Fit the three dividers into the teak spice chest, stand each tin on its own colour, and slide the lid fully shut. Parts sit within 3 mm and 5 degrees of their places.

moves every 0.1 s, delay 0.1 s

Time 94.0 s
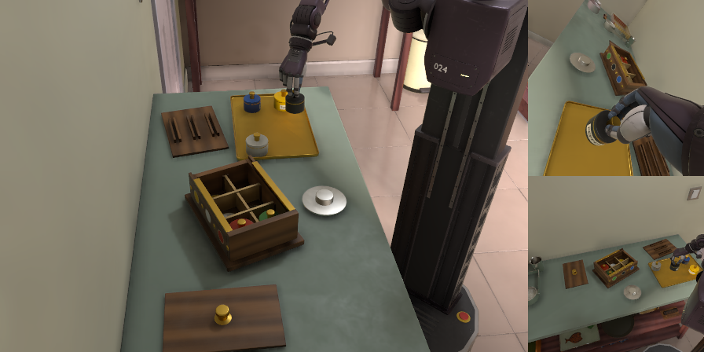C539 R520687577500600500461500408010t513529604i520551605m505553605r492533551l483533546e559606645

R481497441t499502499r500501498l500501499
R482499441499499501500t499503499m500497499r500501499
R483499442499498501500
R484499443t500505499r499501500
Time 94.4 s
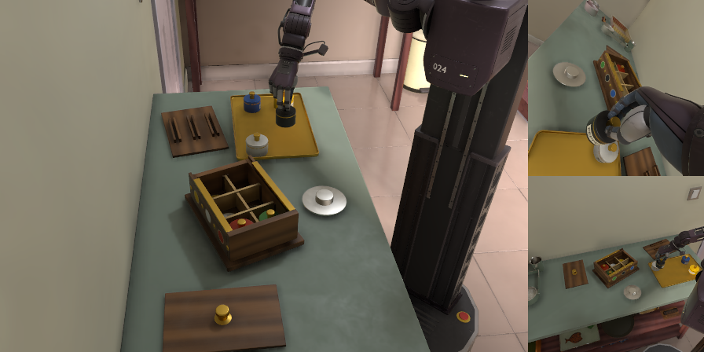C539 R513685554500600500463500407011t512528604i520551605m505554605r492534549l482534545e542615636

R484500443500498500500
R483500442t501505499
R483500442500498501500t501504499
R483499443t500502500m500498500e473523450
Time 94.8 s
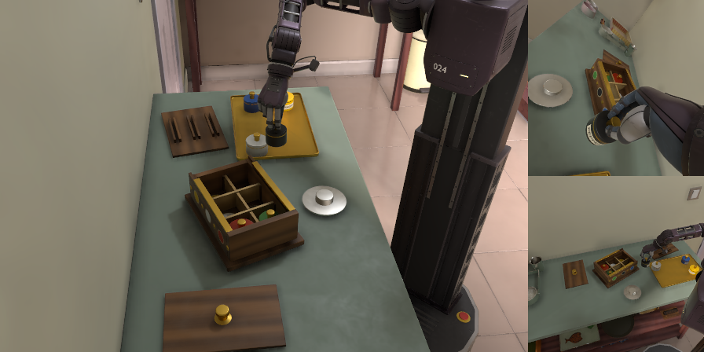C539 R506685531501600500466501406011t513529604i520551605m505554605r491535549l482534545e526628620

R484499443500498501500t500501500i500499500r500500501l500500501e477520447
R484499445i499500500m500499500r500500502e482517448
R485501447i500501500m500499499l500499502e487517450
R486502453499499501500t500501500r500500502e491511455
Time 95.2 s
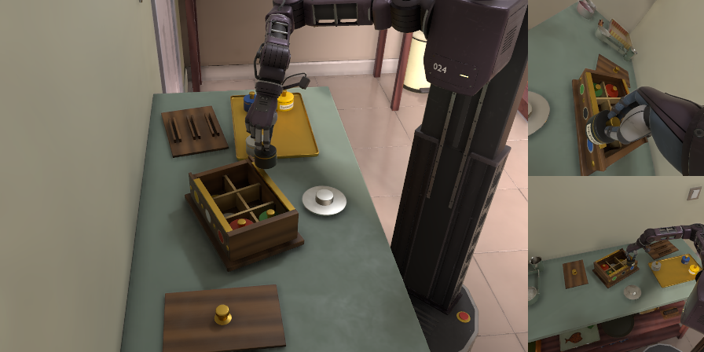C539 R499685506501600501468501405013t513528605i519552605m505554605r491535551l482534546e515639594

R489504461r500500502l501499502
R493504473m500499500
R496503483r500500502
R498501491l500500501
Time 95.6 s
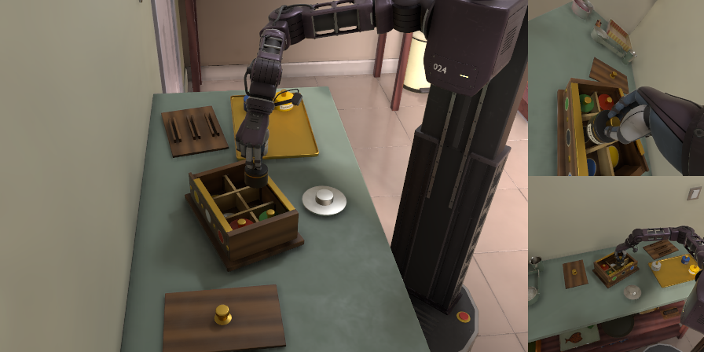C539 R495687494500600500469500405013t513527605i520552605m505554605r491535553l482533548e514641583

Rt500501499
hold
hold
Rt500502500i500499500
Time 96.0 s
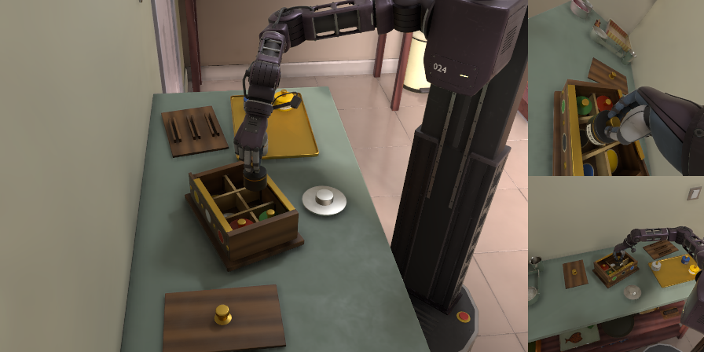C539 R494687493500600500468500405013t513527604i520552605m505554605r491534554l482533549e514642581

Rt500506499i500497500m500497499r500500499
Rt501508498i499496499m500495498r500500498l501500498
R502499501t500506498m500496498
R502499502t500503499i500498499m500497499r500500498
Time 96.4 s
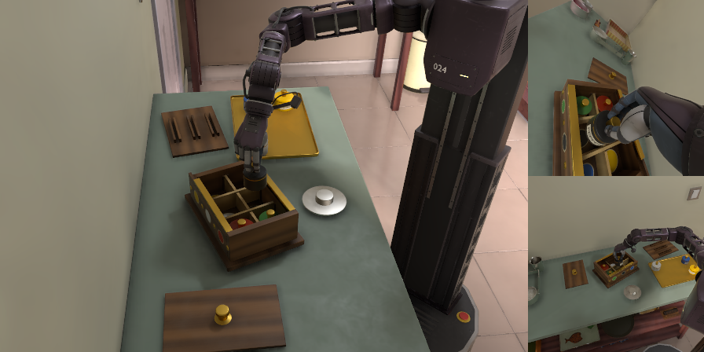C539 R494687493500600500468500405010t513529604i520551605m505553605r491534552l482533547e514642581

Rt500502500i500499500r500500498l500501499
Rt500502500i501500500m500499500r500500499
hold
Rt500502499r500500501l500500501
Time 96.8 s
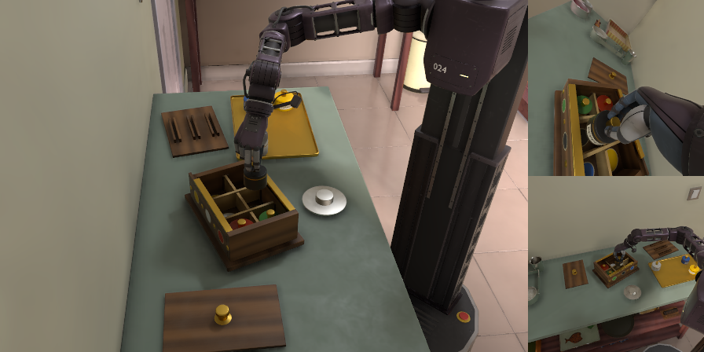C539 R495687493500600500468500405012t513528605i520551605m505553605r492534551l482534546e514642581

Ri499500500r500500502
Rl500499502
Rt500501500r500500502
hold
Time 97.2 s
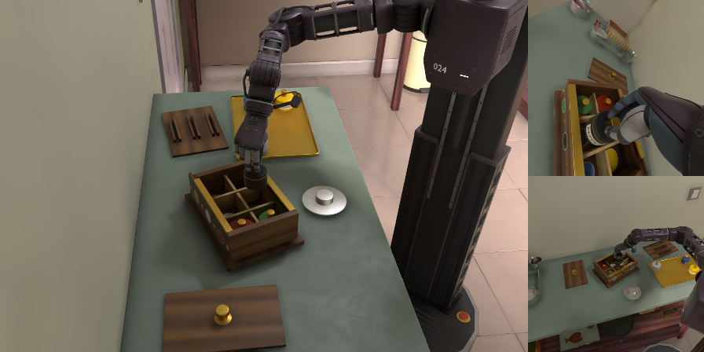C539 R495687493500600500468500405012t513528604i520552605m505553605r492534553l482533548e514642581

hold
R502500501501499497500l501500501
R502503501501499496500
R502510500500500497500m500499500
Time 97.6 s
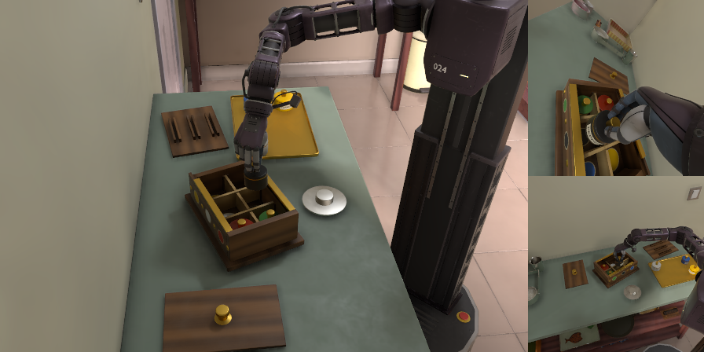C539 R495688494502600501469501405013t513527605i520552605m505553605r492534554l482533549e514642581

R502517500
R502524500
R502529500
R501532500
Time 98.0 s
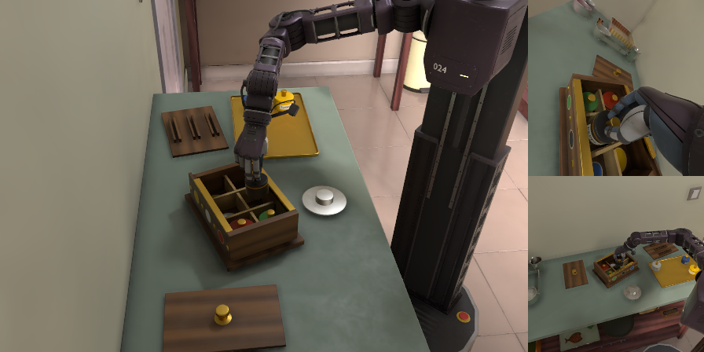C539 R495697494504600501469502405013t513527605i520552605m505554606r492534554l482533549e515646580

R501531500
R502525500500500500500
R502518500
R501511501
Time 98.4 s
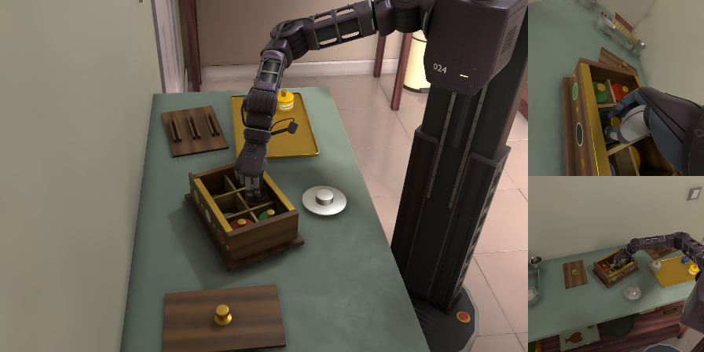C539 R495708494504600501469502405013t513527605i520552605m505554606r492534554l482533549e516650579

R501506500
hold
hold
hold
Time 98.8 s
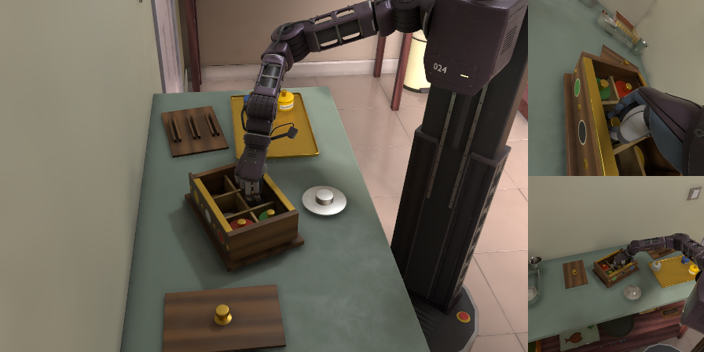C539 R495709494504600501469502405013t513527605i520552605m505553606r492534554l482533549e516651579

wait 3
Rt500501500
Rt501500500m500499500
Rt500498500i500502500m500502500
Rt500495500i500505500m500505500
hold
Rm500502500
R502500500r500500501
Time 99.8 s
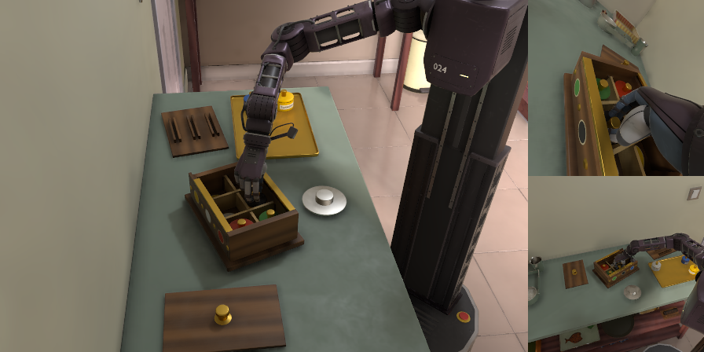C539 R495709494504600501469502405022t513522605i520556605m505558606r492534554l482533549e516651579

Rl500500501
R502494500
R501484500r500499501
R501473502
R502465505
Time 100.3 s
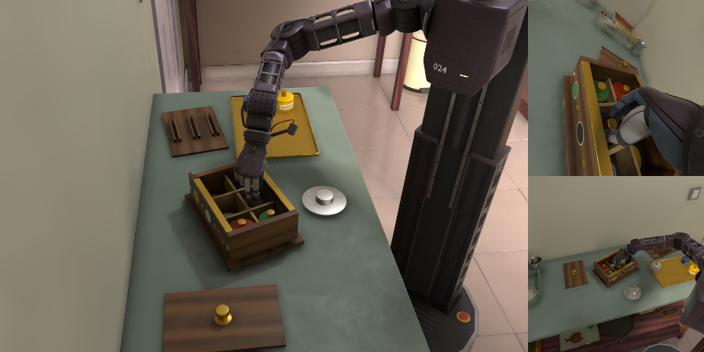C539 R495704494504600501469502405022t513522605i520556605m505557606r492534555l482533550e516649580

R502467517501499501500
R502479534501499503500
R501491549501499504500e504482547
R502498557501498505500
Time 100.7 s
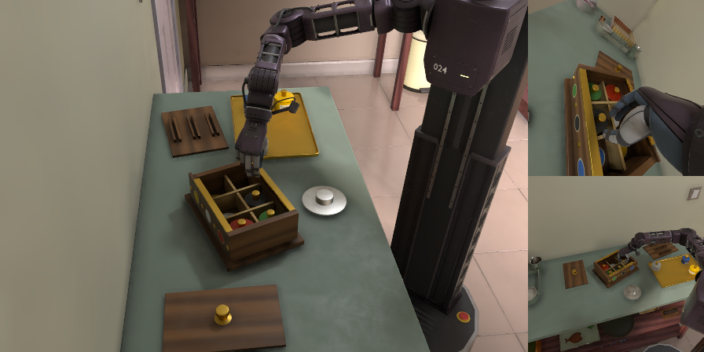C539 R495695503501600501470502405022t513522605i520557605m505557606r492533556l482533550e515645587

R502500560501498506500
R503501560502498506500
R502501559502498506500
R502501560502498506500
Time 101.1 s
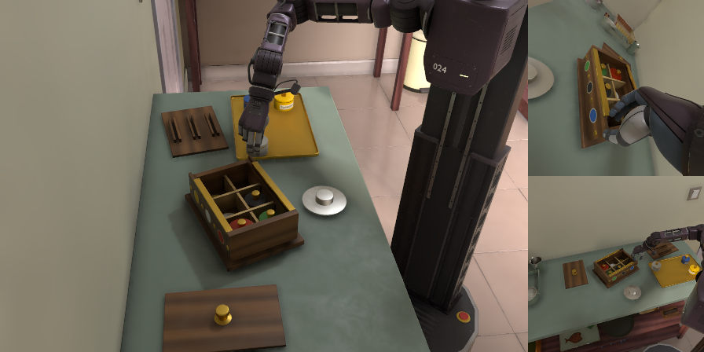C539 R495695530492600503472501404022t513522605i520557605m505557606r492533556l482533550e522634613

R502504559501498506500
R502507556501498505500
R502510548501498504500
R501512539501499504500
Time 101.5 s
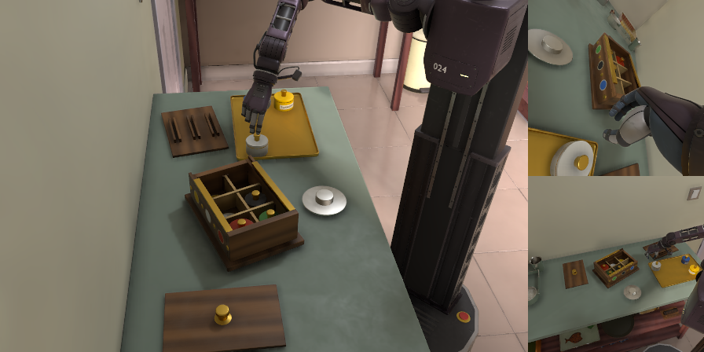C539 R494697550485599504475500403022t513522605i520557605m505557606r492533556l482533550e529626624

R501511527501499503500
R500508517
R500505509
hold
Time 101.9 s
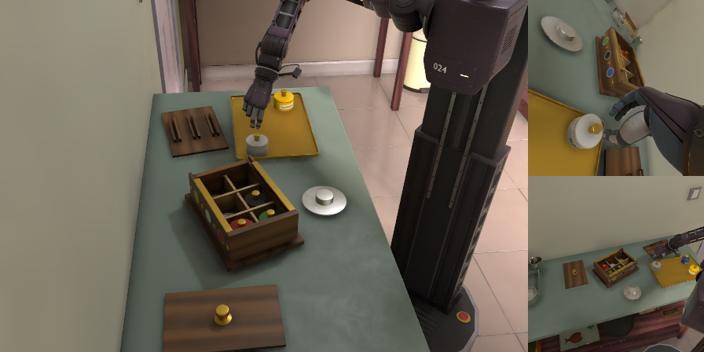C539 R494701561481598504476500403022t513522605i520557605m505557606r492533556l482533550e534621630

hold
hold
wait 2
R502500497
hold
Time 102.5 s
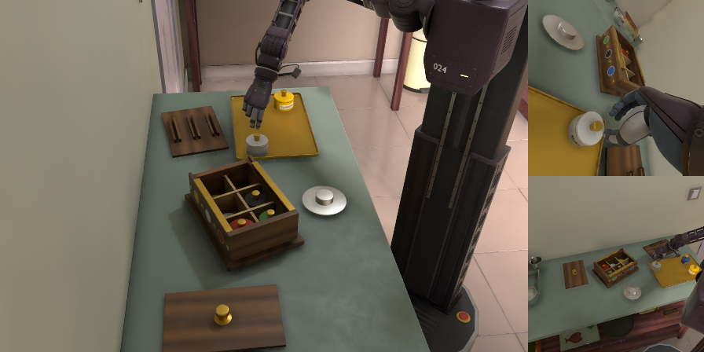C539 R494702561482598504476500403022t513522605i520557605m505557606r492533556l482533550e534621630

hold
hold
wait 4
R501509499t500497500i500503500m500502500
R502517499
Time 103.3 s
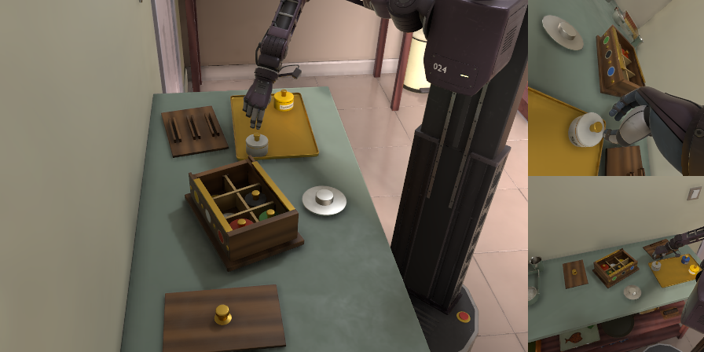C539 R494703561481598504476500403023t513522605i520557605m505558606r492533556l482533550e533621629

R502522499
R501521499
R501516499
R502511499
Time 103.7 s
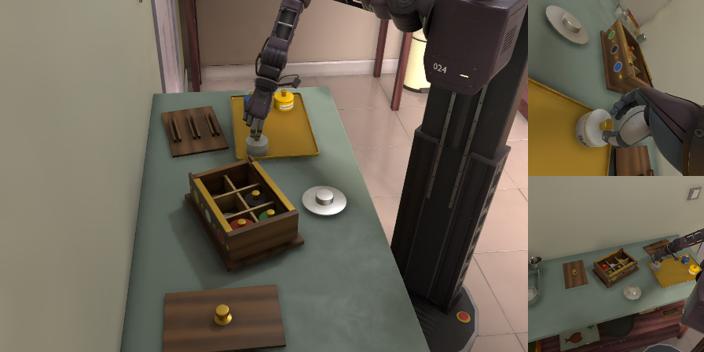C539 R494711561482598504476500403027t513519605i520559605m506559606r492533556l482533550e531625627

R502506500
hold
R501500499
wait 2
Rt500507500i500495500m500494500
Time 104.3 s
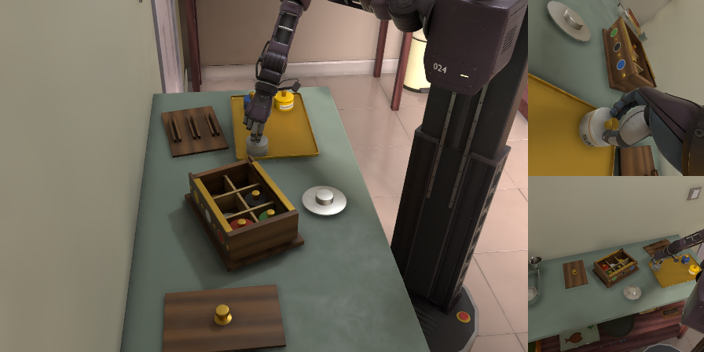C539 R494712561482598504476500403027t513519605i520559605m506559606r492533556l482533550e531626626

hold
Ri500495500m500494500
Rt500503499i500499500m500498499
Rt500508498i500497499m500496498r500500499l500500499
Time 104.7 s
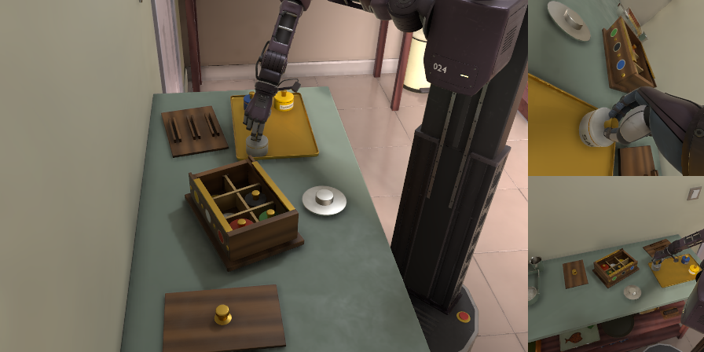C539 R494712561482598504476500403016t513525605i520554605m506554606r492533556l482533550e531626626

Rt501511497i500496499m499495498r500500497l500500498
R502495499t500508498i500497499l501500498
R502486499t500508498m500494498r500500497l501500498
R501473499i499497499m500493497l501500498
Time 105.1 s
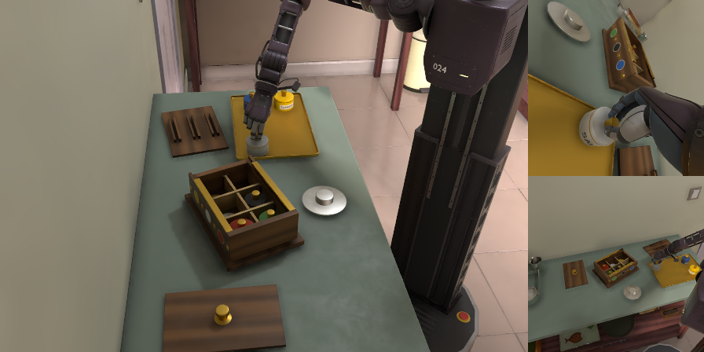C539 R494711561482598504476500403013t513528604i520552605m505554606r492533553l482533548e531626627

R501461499r500500498
R501452495r500500498l500500498e513486512
R500450487
R496458474t500509497r500500498l500500498
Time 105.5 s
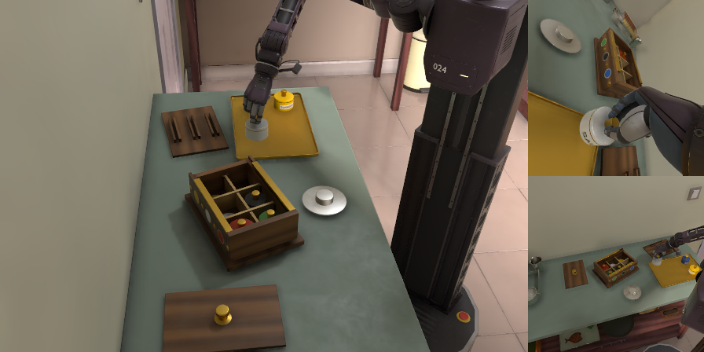C539 R494693559481598504476500403012t513527604i519552604m505553605r492533550l482533545e536619631

R492472460
R489486448t499508498m500494498r500501498l500501499
R488496444
R489499443500499500500
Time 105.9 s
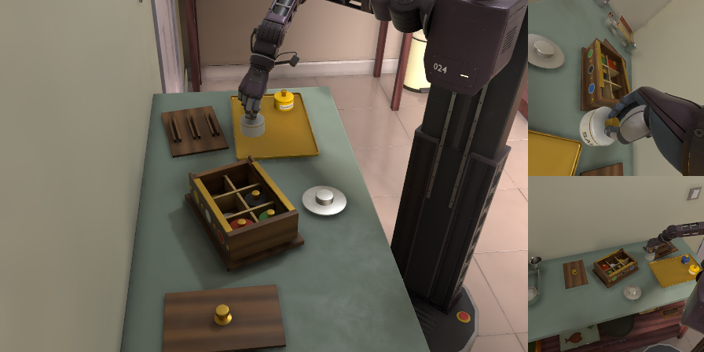C539 R491685544482598505476500403012t513528604i519552604m505553605r492534548l482533544e530624626

R489499443
R490499444t499506498i500499500m500495499r500501499l500501499
R489499445500500501500t499505498m500496499
R490500445t499504499i500500501r499501500l500501500e484515448
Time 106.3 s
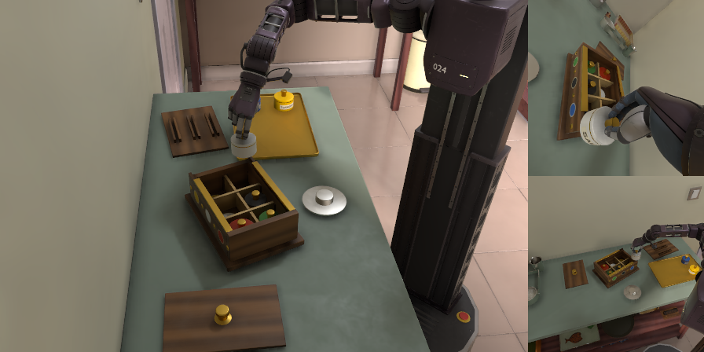C539 R485686519482598505477500403013t513527604i520552605m505554606r492535547l482535543e518638603

R490499444t499503499i500501500r499500502l500500502e488513447
R490500446m500497499e491511445
R490501449t499502500r500500503l501499502
R491503456l501499502
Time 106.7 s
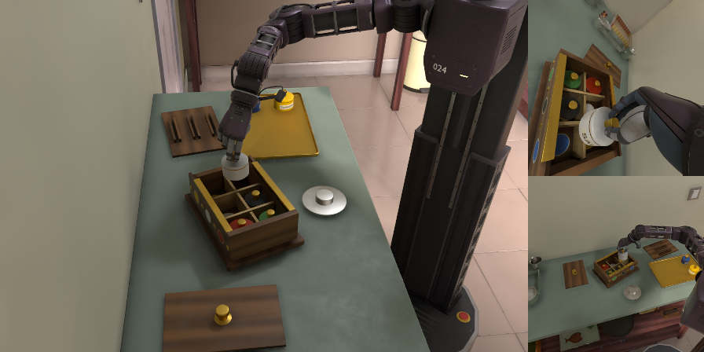C539 R481686497482598505477501403014t512526604i520553605m505554606r491535550l482534545e514643581

R494503464t500505499i500498500m500495498
R496503474i500499500m500496498l501500500
R498502484t500505499i500499500m500496499l500500499
R499501492t500504499
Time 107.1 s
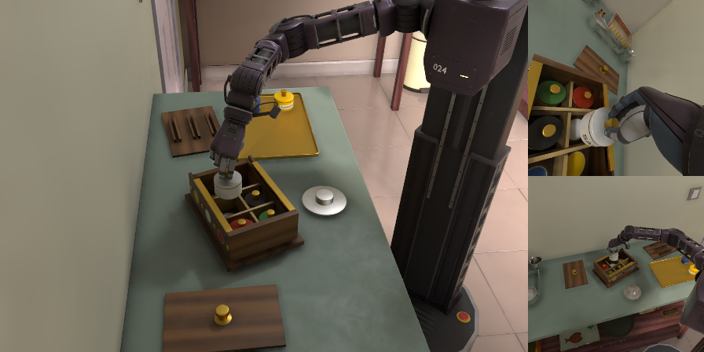C539 R479688485482598505477501403014t512526605i520553605m505554606r491535551l482534546e515645568

Rt500503499m500497499l500500501
Rt500502499r500499501
Rl500499502
Ri500501500r500500502
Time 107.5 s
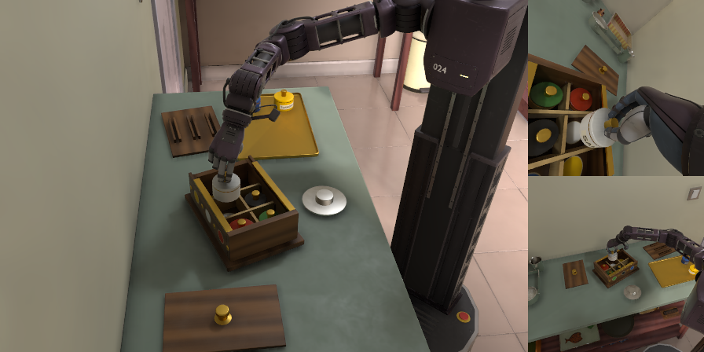C539 R478688485482598505477500403015t512526605i520552605m506553606r491534552l482534547e515645567

hold
Rt500505499i500499500m500497499
R502499501t500508498i500497499m500495498r500500499l501501499
R502498502t501509498r500500498l501501498
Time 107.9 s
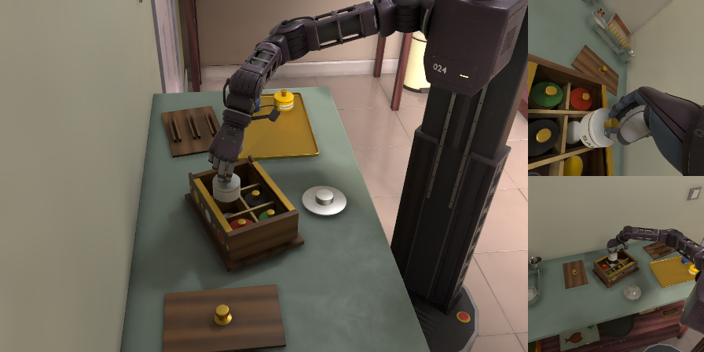C539 R478688485482598505477500403014t512526605i520552605m506553606r492534553l482533548e515645567

Rt500508498
Rt500506498i500499500r500500498l500500498
Rt500505499m499496499r500501498
Rt500504499
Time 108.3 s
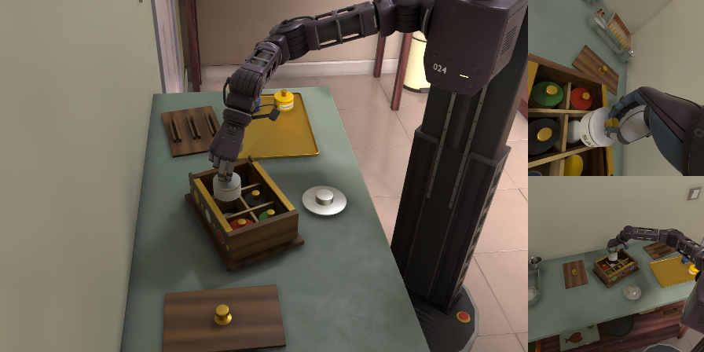C539 R478688485482598505477500403013t513527604i520552605m506553606r492535551l482534546e515645568

Ri499500500
Rt500503499m500497499r500499501l500500501
Rr500499502l500500502
Rt500502500r500499502
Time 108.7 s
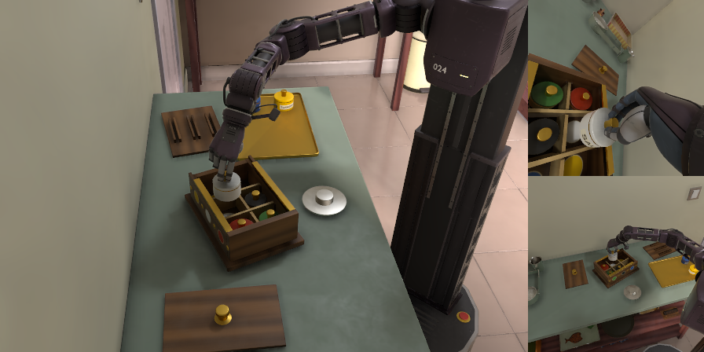C539 R478688485482598505477500403014t513526605i519553605m505553606r492535550l482534546e515645568

Rt500503499r500500502
Rt500504499
hold
hold
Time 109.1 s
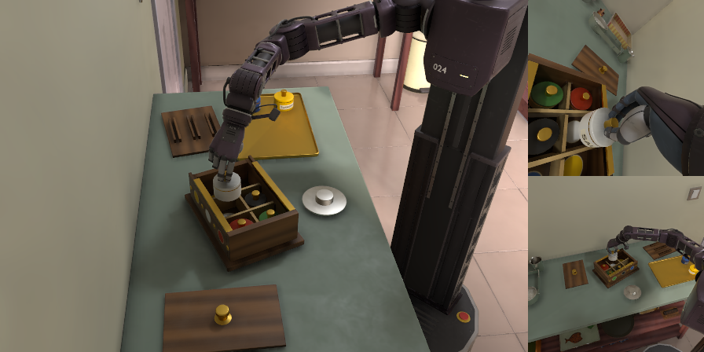C539 R478688485482598505477500403014t513526605i519553605m505553606r492534553l482534547e515645568

R502501500499499501500t499505499m500496498
R502504500r500500499
R501510500499500501500
R501515500
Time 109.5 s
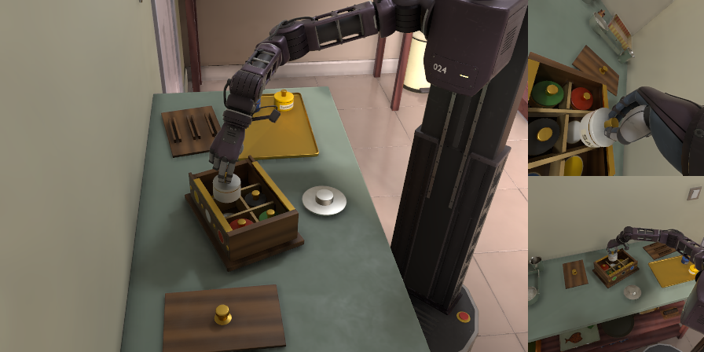C539 R478690485481598503478499403014t512526605i519553605m505553606r492534552l482534547e515646568

R502522500t500504499m500497499
R502528500
R502531500t500503499
R501530501
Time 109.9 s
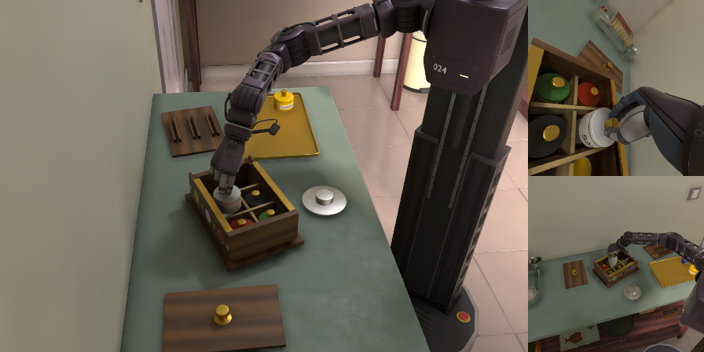C539 R478699485481598503477499403014t513526605i519553605m505553606r492534552l482534547e516649568

R501524500i501500500r500500501
R502518500t500505499i500499500
R502511500t500507498m500495498r500500499
R502506501i500498499l501500499
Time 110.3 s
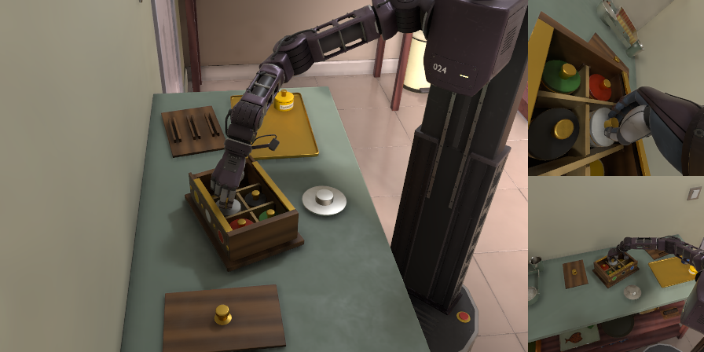C539 R478709485481598503477499403014t513526604i520552605m505553606r492534552l482534547e518654566

Rt500506499r500500498
Rt499505499i500499500
Rt500507498i500498500m500494498r500501499l500500499
Rt500506498m500495498r500501498
Rt500504499i500499500m499496499l500501499
Rt500502500i500501500m499497499r499500500
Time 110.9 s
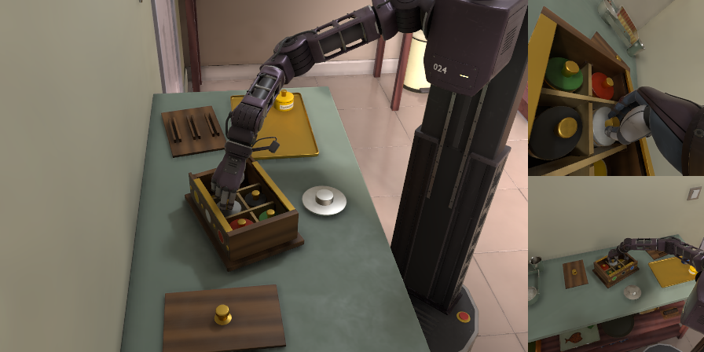C539 R478709485481598503477499403011t513528604i520551605m506553605r492535550l482534545e518655566

Rr500499502l500500501
Rt500501500l500499502
Ri500501500m500498499r500499502
Rr500500502l501499502
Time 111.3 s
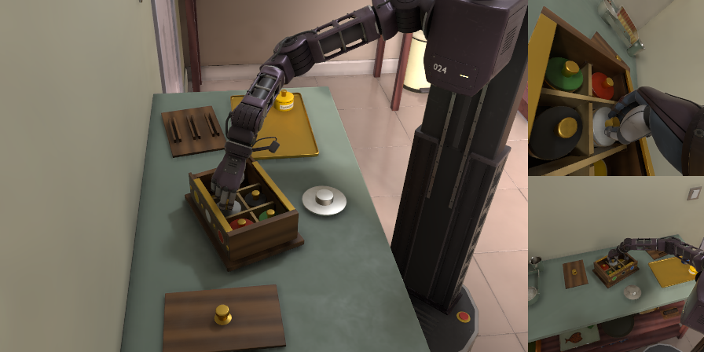C539 R478709485481598503477499403013t513527605i520552605m505553606r492534552l482533547e518655566

hold
Rr500500502
Rt500501500r500500501
Rt500501500m500499500r500500499
Rt500499500i500501500m500501500r500500499
Rt500497500i500503500m500503500
Rt500496500i500502500m500504500
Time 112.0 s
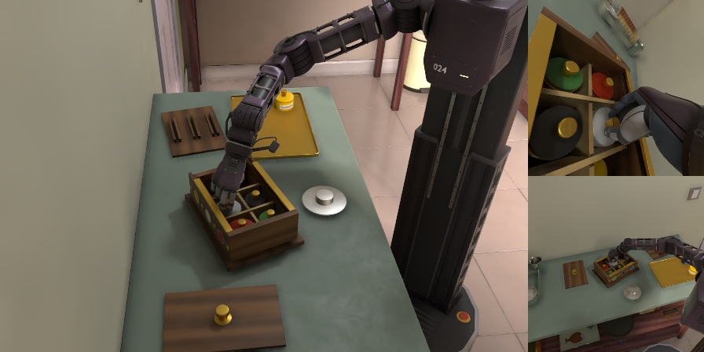C539 R478709485481598503477499403015t513526605i520553605m505554606r492534553l482533548e518655566

R501500500
Rt500497500i500501501r500500501l500500501
Rt500499500r500500502
R502497500i500501500
R502489500l500500501
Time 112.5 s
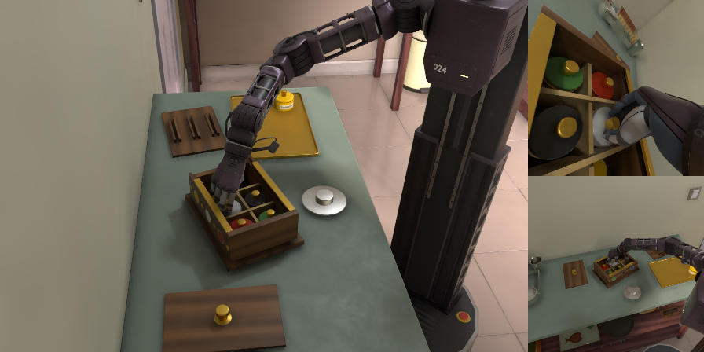C539 R478710485481598503477499403022t513522605i520556606m505557606r492534554l482533549e518655566

R502480501i500501500r500500501
R502469503l500500501e493484508
R502464508
R503472523500500499500
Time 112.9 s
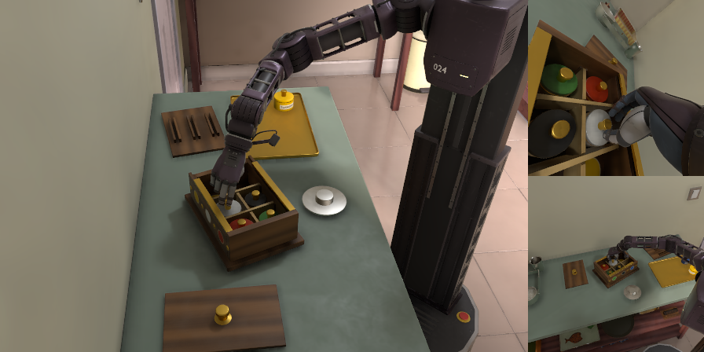C539 R478701486481598503477499403023t513522605i520557605m505557606r492534555l482533550e516649569

R505485539500500498500
R505494552500500498500
R506498557500500498500
R506500559500500497500
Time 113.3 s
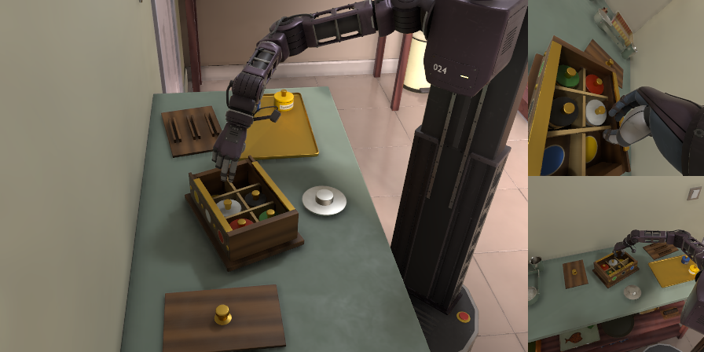C539 R479695501482598503477499403023t513522605i520557606m505557606r492534555l482533550e516646588

R507500558500500497500
R506500558500500497500
R506500559500500497500
R506500559499500497500
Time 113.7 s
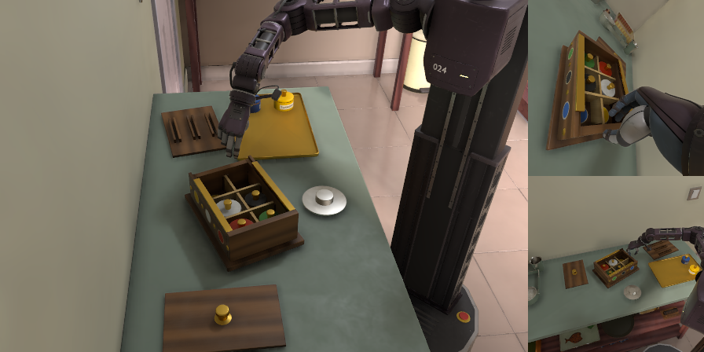C539 R481695525486599503477499403023t513522605i520557606m505557606r492534555l482533550e520639608

R506500557499500497500
R506500557500500497500
R505500557500501497500
R505500558500501497500
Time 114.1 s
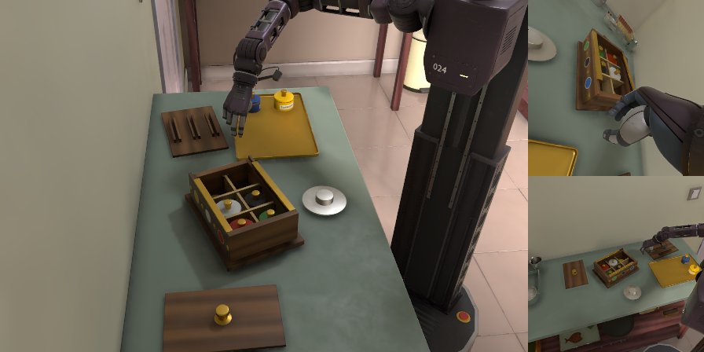C539 R483696548489599502477499403023t513522605i520557606m505557606r492534555l482533550e528627623

R506500557500500497500
R506500557500500497500
R505500556500500497500e521489520
R505500556500500497500
